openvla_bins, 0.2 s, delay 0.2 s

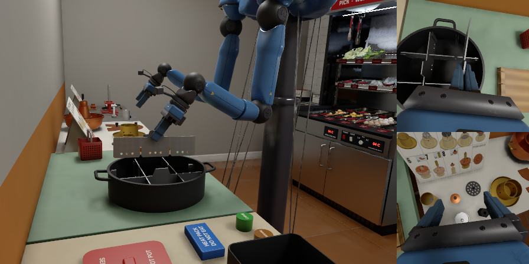R -322 -164 1695, -64 73 21, -18 -41 89, 94. L -146 15 1058, -60 80 1, -27 -21 94, 7. Base. Camera 1210, 4 -98 -21

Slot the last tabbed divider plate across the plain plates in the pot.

128 128 128 128 128 128 255 127 129 125 129 124 127 1 128 128 128
